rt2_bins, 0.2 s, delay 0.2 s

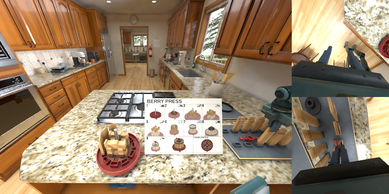R 255 -755 146, -8 -23 -97, -95 32 0, 6. L 377 424 270, -1 2 -100, 15 -99 -2, 52. Base. Camera 116 -29 525, 83 -28 -48, -31 -95 0

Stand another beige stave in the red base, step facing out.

0 134 147 147 128 127 131 255 128 128 128 128 128 128 134 128 128 128
